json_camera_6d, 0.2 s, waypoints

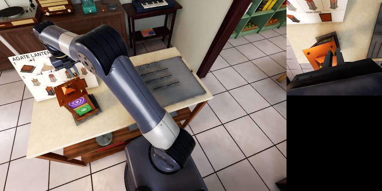R -357 -113 662, 0 54 84, 83 -46 30, 15. Base. Camera 757, 0 -55 -84
{"arm": {"position": [-0.357, -0.113, 0.662], "rotation": [-0.555, -0.701, 0.448, 0.832, -0.465, 0.303], "gripper": 0.015}, "base": [0.000, 0.000, 0.000]}

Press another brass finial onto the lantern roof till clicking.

{"arm": {"position": [-0.370, -0.108, 0.667], "rotation": [-0.562, -0.696, 0.447, 0.827, -0.471, 0.306], "gripper": 0.000}, "base": [0.000, 0.000, 0.000]}
